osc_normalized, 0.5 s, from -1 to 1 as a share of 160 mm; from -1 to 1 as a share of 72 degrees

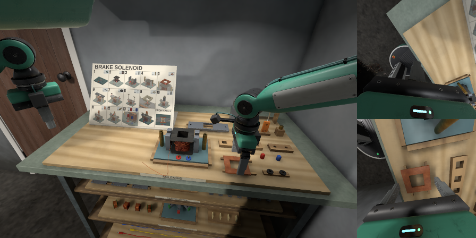R 334 -405 54, 0 0 -100, 99 -15 0, 96. L 377 194 177, 1 0 -100, 64 -77 1, 0. Base. Camera -66 -195 448, 86 -2 -50, -3 -100 0

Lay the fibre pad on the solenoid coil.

[0.015, -0.005, -0.100, 0.000, 0.000, 0.000, -0.74, 0.000, 0.000, 0.000, 0.000, 0.000, 0.000, 1.00, 0.000, 0.000, 0.000]
